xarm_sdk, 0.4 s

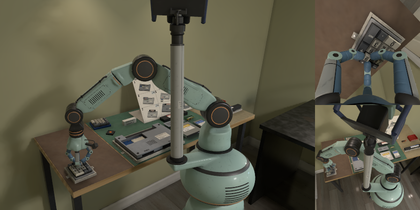R 112 596 886, 0 0 -100, -35 94 0, 16, tips 0 -16 133, 13 8 133, -15 8 133. Base. Camera -958 622 1617, 86 -32 -39, -33 -94 3
arm.set_servo_cartesian([112.0, 596.5, 885.7, -180.0, 0.3, -159.4])
arm.set_gripper_position(99)
arm.move_thumb(0.0, -16.2, 133.1)
arm.move_index(13.5, 7.9, 132.6)
arm.move_middle(-14.6, 8.5, 132.7)
base.move(0.0, 0.0, 0.0)

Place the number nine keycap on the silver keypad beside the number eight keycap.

arm.set_gripper_position(124)
arm.move_thumb(0.0, -18.2, 133.1)
arm.move_index(15.5, 8.9, 132.6)
arm.move_middle(-16.6, 9.5, 132.7)
base.move(0.0, 0.1, 0.0)
